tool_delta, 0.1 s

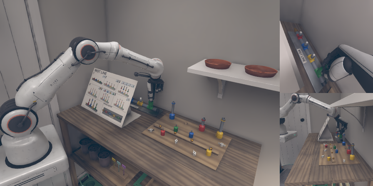R 86 531 1091, -1 100 0, 13 0 99, 9, tips 21 49 177, 34 79 178, 9 79 178, -14 57 93, -30 55 84. Base. Camera 639, 1 41 91, 100 -2 0

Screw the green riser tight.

R500500500500500502491t501510497i499494499m500497498r500500497l500501498 B500500500
